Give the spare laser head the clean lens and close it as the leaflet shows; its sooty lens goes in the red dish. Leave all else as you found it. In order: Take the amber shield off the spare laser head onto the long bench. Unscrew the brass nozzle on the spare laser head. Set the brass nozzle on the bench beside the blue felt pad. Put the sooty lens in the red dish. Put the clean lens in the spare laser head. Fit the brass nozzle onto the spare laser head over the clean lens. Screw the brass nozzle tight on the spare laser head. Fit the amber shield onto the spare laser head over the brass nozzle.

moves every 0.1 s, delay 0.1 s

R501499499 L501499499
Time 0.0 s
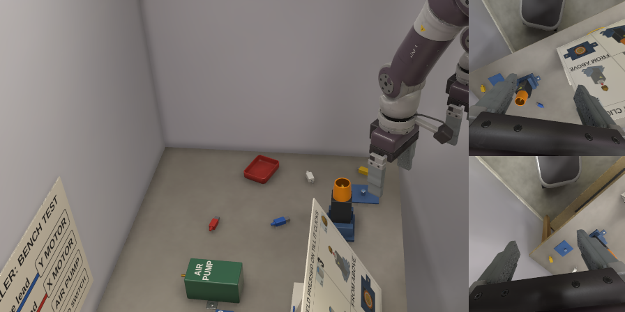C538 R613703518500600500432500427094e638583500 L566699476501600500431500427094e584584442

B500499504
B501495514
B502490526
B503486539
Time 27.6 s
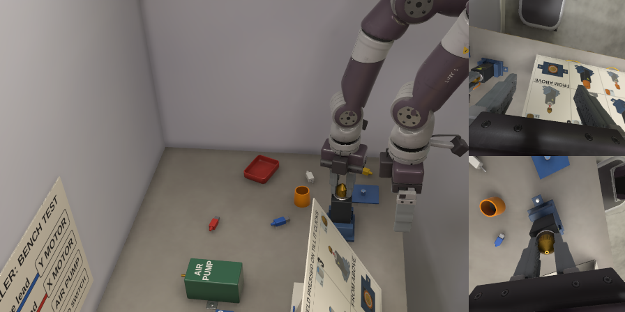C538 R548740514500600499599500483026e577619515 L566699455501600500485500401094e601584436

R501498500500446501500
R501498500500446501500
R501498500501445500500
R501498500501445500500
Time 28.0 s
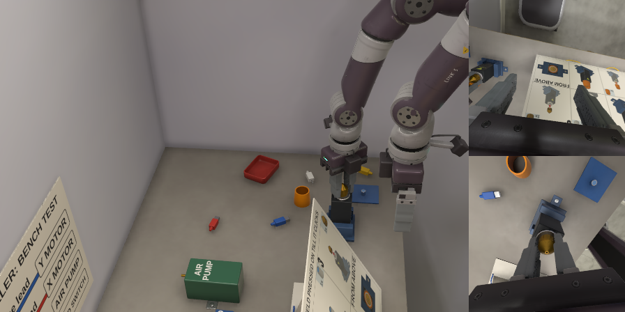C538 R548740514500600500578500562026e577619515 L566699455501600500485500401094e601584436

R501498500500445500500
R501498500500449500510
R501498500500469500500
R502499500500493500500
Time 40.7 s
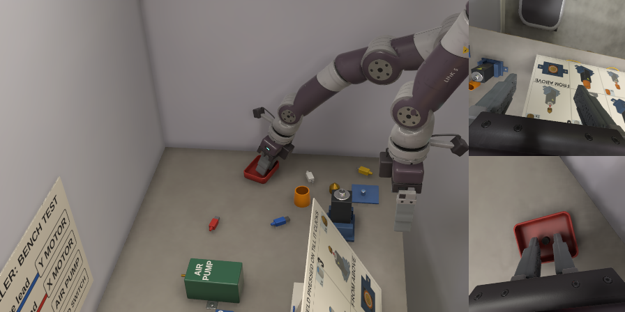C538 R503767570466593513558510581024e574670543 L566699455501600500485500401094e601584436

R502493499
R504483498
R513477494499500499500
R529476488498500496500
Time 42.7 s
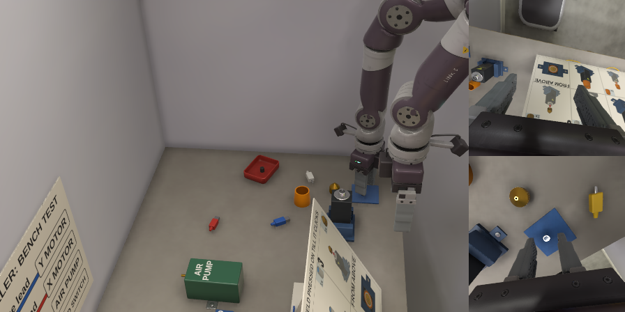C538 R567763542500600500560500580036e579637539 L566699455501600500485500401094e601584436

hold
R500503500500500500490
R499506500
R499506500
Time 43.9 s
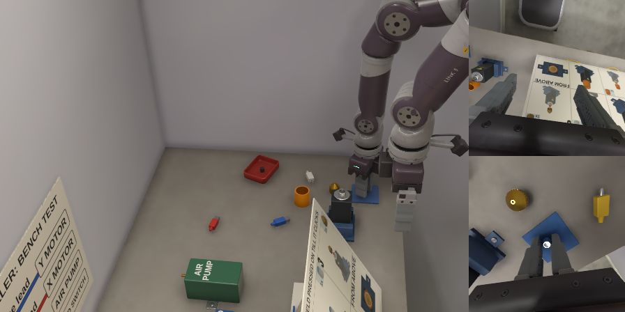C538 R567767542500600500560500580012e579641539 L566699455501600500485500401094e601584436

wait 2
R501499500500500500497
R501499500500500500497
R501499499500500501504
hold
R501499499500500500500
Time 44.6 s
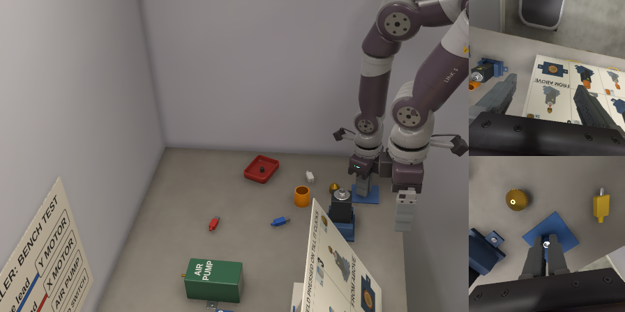C538 R567767542500600500560500580011e579641539 L566699455501600500485500401094e601584436

hold
R500499500
hold
hold
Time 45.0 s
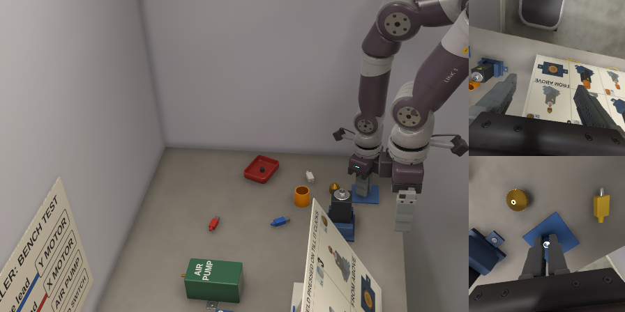C538 R566767542500600499560500580011e579641539 L566699455501600500485500401094e601584436

R502489499
R501478499
R499466496500498500500
R496458491500496500500
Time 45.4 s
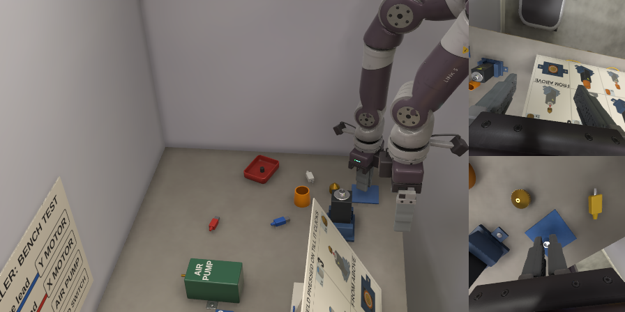C538 R566761542500600500559500580011e580636539 L566699455501600500485500401094e601584436

R492456484500494499500
R488458478500491499500
R484464471500489499500
R480470466500488499500
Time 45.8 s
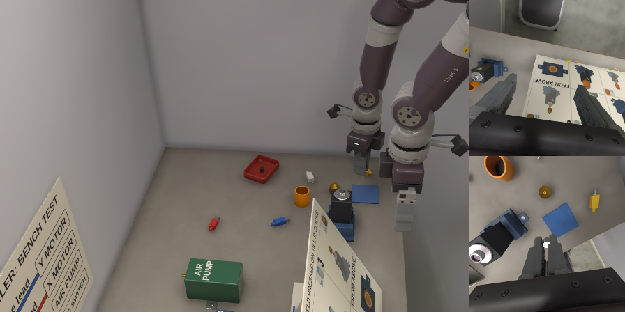C538 R562742535499600501550500587011e583620531 L566699455501600500485500401094e601584436

R479478463499487500500
R479486464499487500500
R482494468499489500500
R485499474499492500500
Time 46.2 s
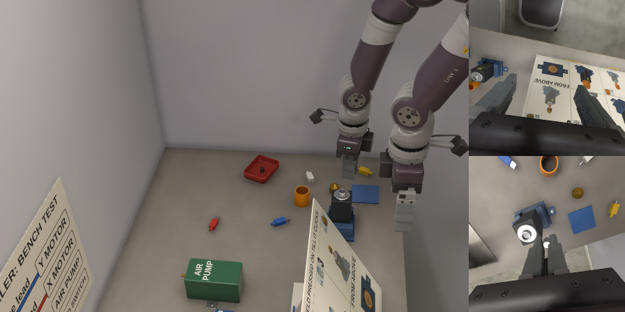C538 R551734518500600500531499595011e582614517 L566699455501600500485500401094e601584436

R490503483499495500500
R497507492
R499505497500499501500
hold
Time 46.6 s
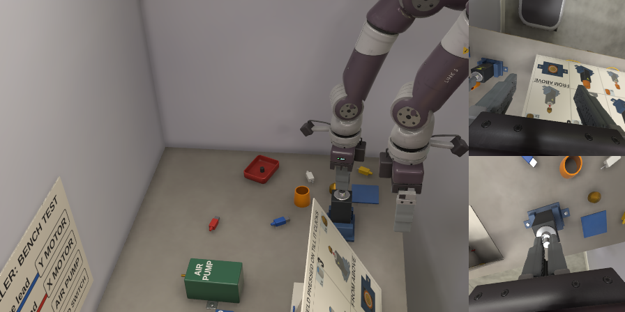C538 R548736514500600500527500596011e580617515 L566699455501600500485500401094e601584436

hold
R502500500
R501502500
R501503500
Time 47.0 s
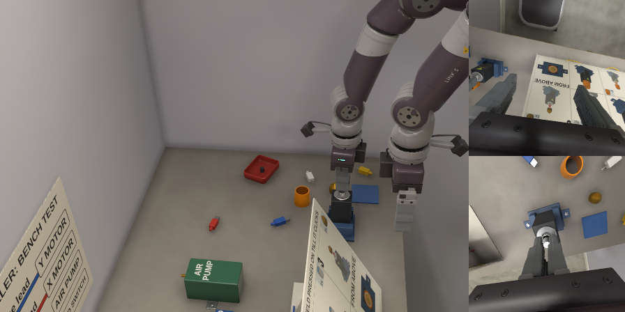C538 R548736514500600500527500596011e580617514 L566699455501600500485500401094e601584436

R501503500
R501504499
R501504499
hold
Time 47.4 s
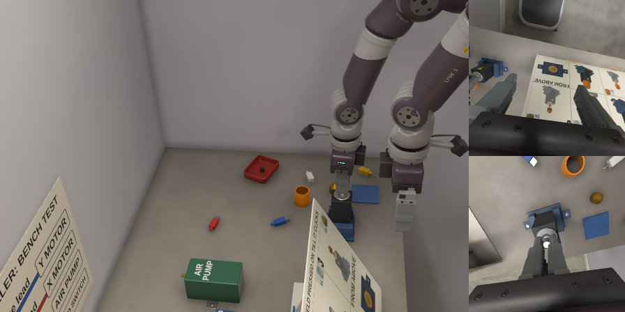C538 R548738513500600500527500596011e579618514 L566699455501600500485500401094e601584436

hold
R501500500500500500515
hold
hold
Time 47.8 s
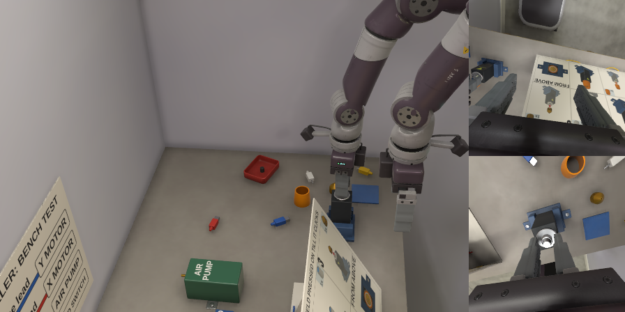C538 R548739514500600500527500596026e579619514 L566699455501600500485500401094e601584436

hold
R501497500
R501490501
R501484503500501500500
R501485513500504500500
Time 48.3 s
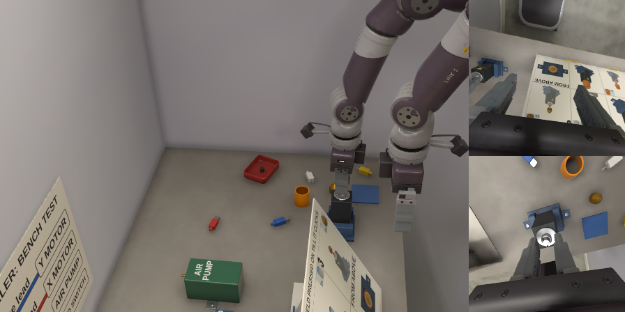C538 R548736514500600500527500596026e580617515 L566699455501600500485500401094e601584436

R501490525500507500500
R499501535500510500500
R499512541500512500500
R500520542500512500500
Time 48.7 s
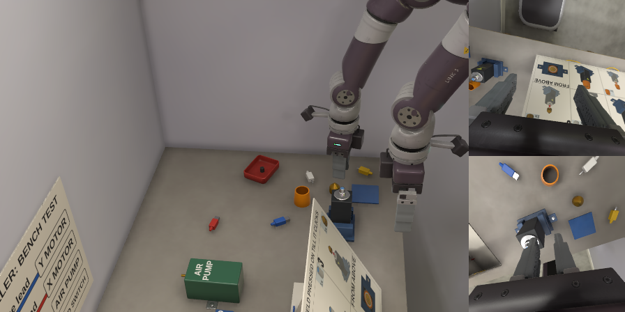C538 R548734526500600500538500592026e581615521 L566699455501600500485501401094e601584436

R500525539501511500524
R500531534501509500500
R500534529501507500500
R501534521501505501500
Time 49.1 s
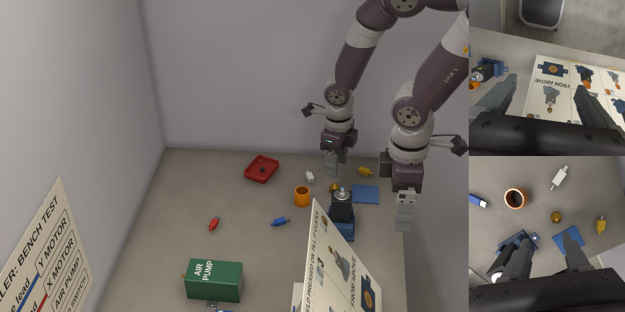C538 R548747542501600499552500585050e579625533 L566699455501600500485500401094e601584436

R501531513501504501500
R501523506
R501515501
R501507499
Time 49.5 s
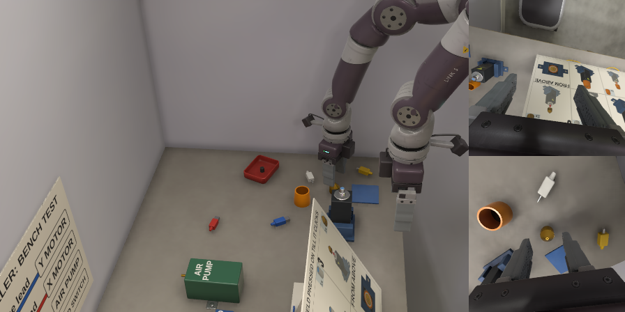C538 R548759548501600500556500583050e576637539 L566699455501600500485500401094e601584436

hold
hold
hold
R501506499500500500492
R502513499
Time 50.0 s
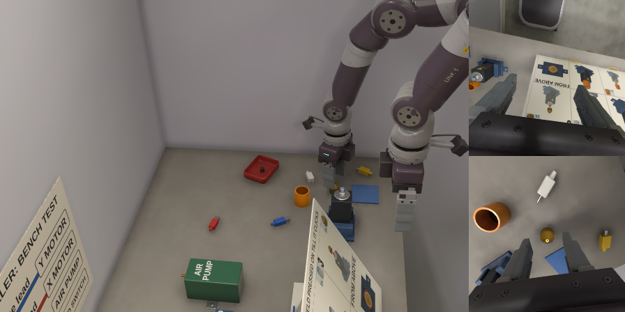C538 R548760548500600500556500583049e576640539 L566699455501600500485500401094e601584436

R502515499
R501514500
R501511499
R501507499
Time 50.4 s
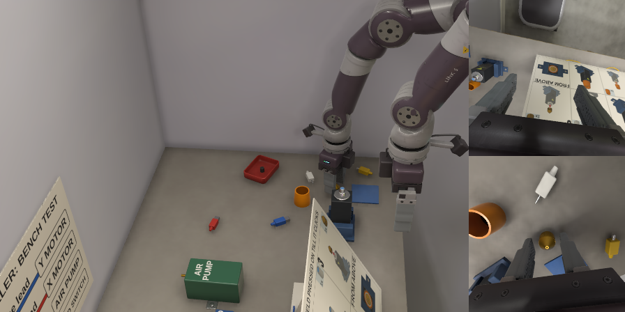C538 R549767548501600500556500583042e575645539 L566699455501600500485500401094e601584436

R501503499
hold
hold
R501499500500500500460
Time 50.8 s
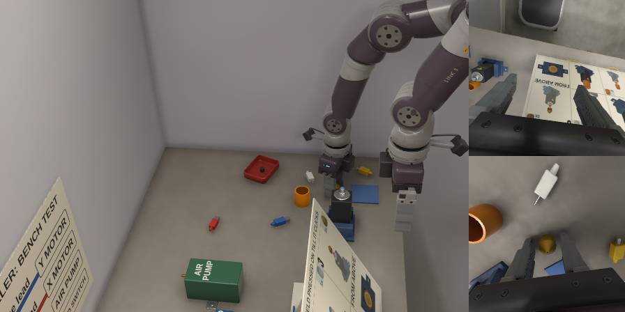C538 R549769547500600500556500583042e575647539 L566699455501600500485500401094e601584436

R501499500500500500460
R501499500500500500472
hold
hold
hold
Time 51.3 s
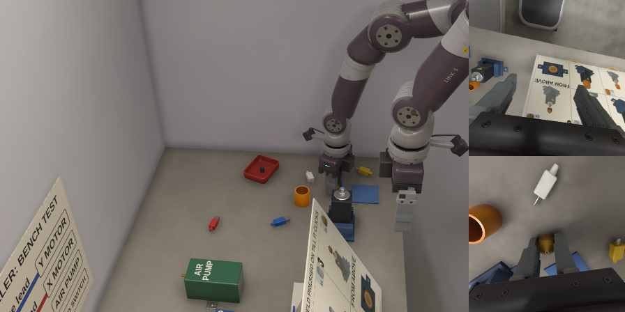C538 R549769548500600500556500583026e575647539 L566699455501600500485500401094e601584436

R501488499
R501476498500499500500
R501464493500497500500
R501456486500496500500
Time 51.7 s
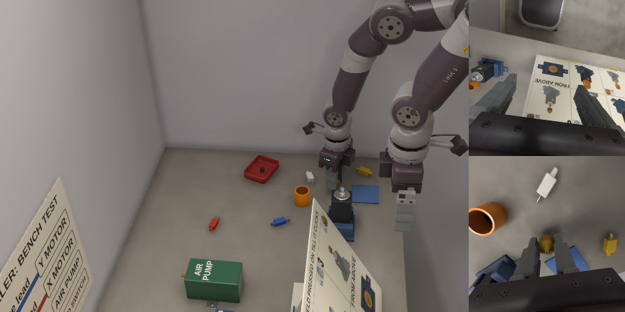C538 R549762547500600500555500583026e576643539 L566699455501600500485500401094e601584436

R501453478500494500500
R502456471500491499500
R501460465500489499500
R501466461499488499500
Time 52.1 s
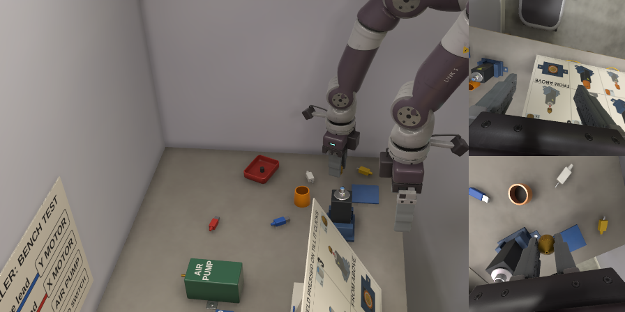C538 R549743537499600501545500589026e579624531 L566699455501600500485500401094e601584436

R501473458499487499500
R502481458499486499500
R502494464499488500500
R502504472499492500500
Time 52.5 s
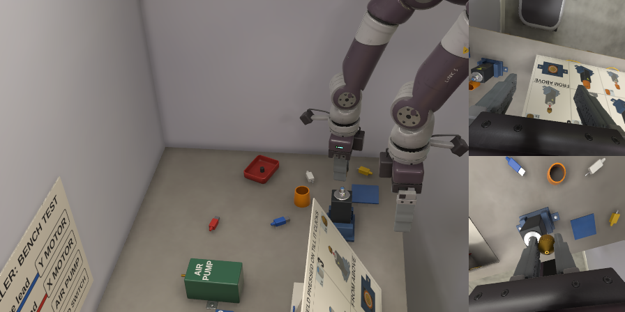C538 R548733518500600500526500597026e582614517 L566699455501600500485500401094e601584436

R501510484500495500500
R500511495
R501506500
R501501500
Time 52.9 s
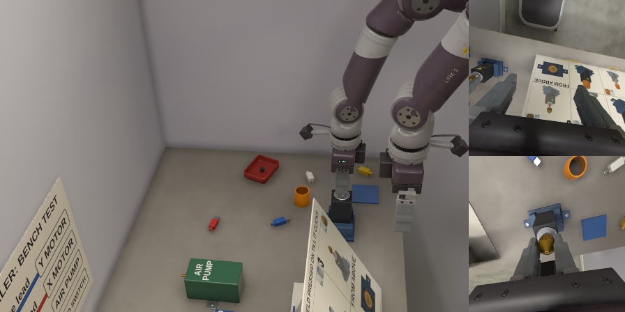C538 R548737514500600500521499598026e580617514 L566699455501600500485500401094e601584436

hold
hold
R501500500
R501502500
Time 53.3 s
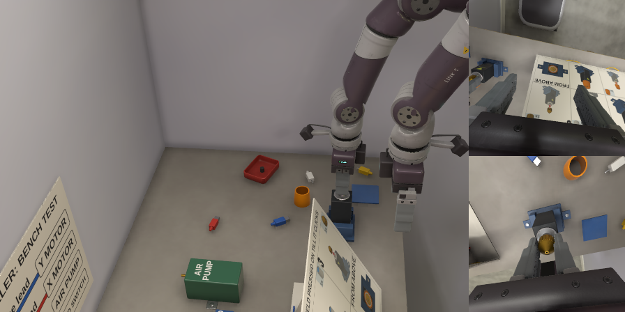C538 R548737513500600500521500598026e580618514 L566699455501600500485500401094e601584436

R501504500
R501504500
hold
hold
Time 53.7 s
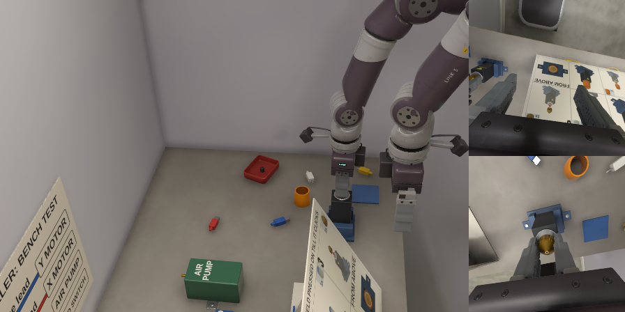C538 R548739514500600500521500598026e579619514 L566699455501600500485500401094e601584436

hold
R501501500
R501502500
R501502500
R501501500500504500500
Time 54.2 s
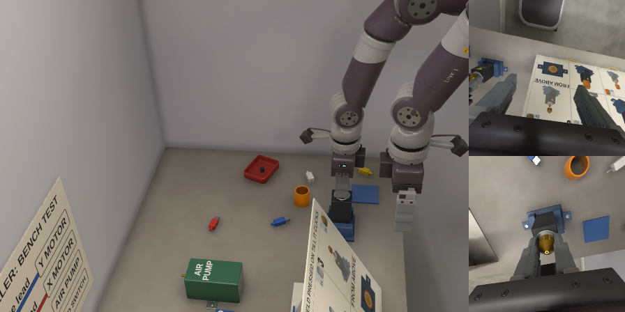C538 R548740514500600500521500598026e579620514 L566699455501600500485500401094e601584436

R501501500500523500500
R501501500500544500500
R501501500500553500500
R501501500500555500500
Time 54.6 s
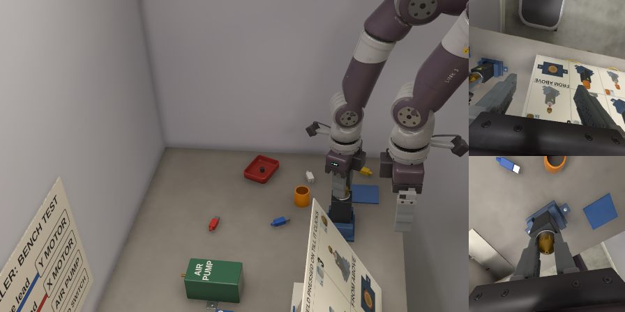C538 R548740514500600500562500579026e579620514 L566699455501600500485500401094e601584436

R501501500500555500500
R501501500500555501500
R501501500500555501500
R501501500500555500500
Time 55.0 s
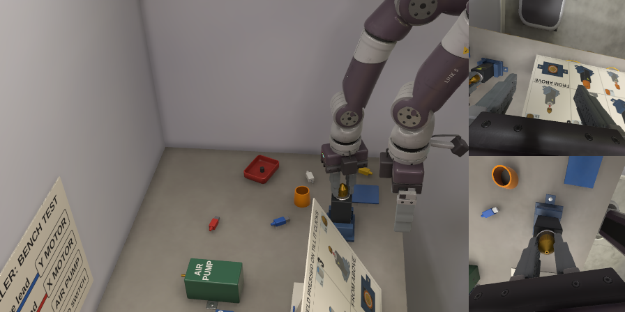C538 R548740514500600500600500507026e579620514 L566699455501600500485500401094e601584436

R501501500499555500500
R501501500499554500500
R501501500500555500500
R501501500500555500500
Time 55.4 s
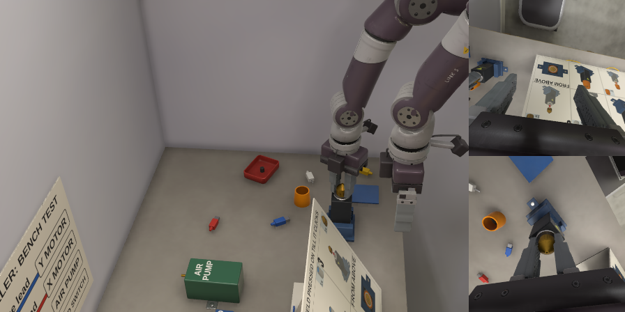C538 R548740514500600500565500424026e579620514 L566699455501600500485500401094e601584436

R501501500500555500500
R501501500500555500500
R501501500500555500500
R501501499500555500500
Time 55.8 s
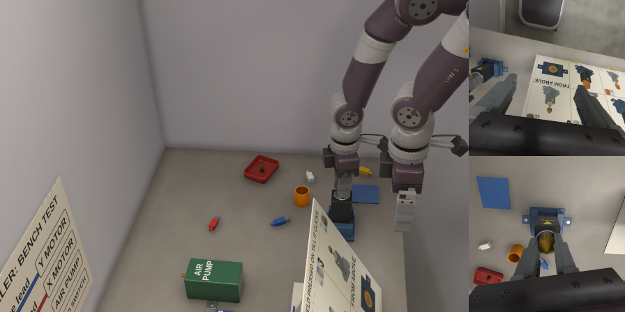C538 R548740514500600500487500401026e579620514 L566699455501600500485500401094e601584436

R501501499500555500500
R501501499499555500500
R501501500500555501500
R501501500500555501500
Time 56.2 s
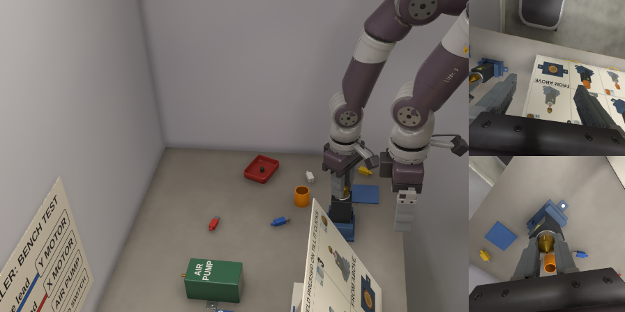C538 R548740514500600500424500435026e579620514 L566699455501600500485500401094e601584436

R501501499500555500500
R501501499500555500500
R501501499500555501500
R501501499500555501500
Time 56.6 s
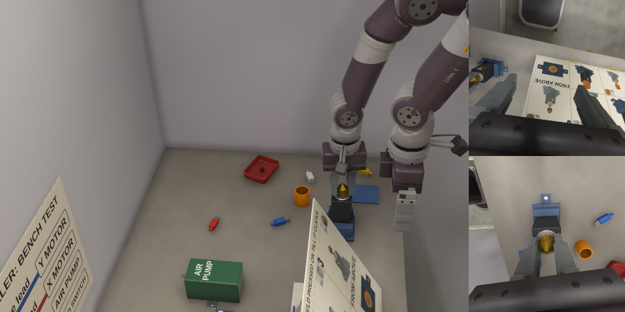C538 R548740514500600500401500513026e579620514 L566699455501600500485500401094e601584436

R501501499500555501500
R501501499500555501500
R501501499500555501500
R501502499500551500510
